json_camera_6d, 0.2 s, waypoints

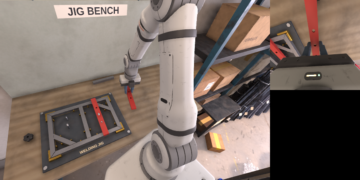R -39 6 795, -11 67 73, 96 -13 26, 28. Base. Camera 671, 12 -68 -73
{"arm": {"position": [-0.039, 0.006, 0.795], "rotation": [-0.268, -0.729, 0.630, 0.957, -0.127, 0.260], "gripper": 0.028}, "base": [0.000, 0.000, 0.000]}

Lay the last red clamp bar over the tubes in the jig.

{"arm": {"position": [-0.085, 0.028, 0.767], "rotation": [-0.303, -0.722, 0.622, 0.946, -0.147, 0.289], "gripper": 0.000}, "base": [0.000, 0.000, 0.000]}
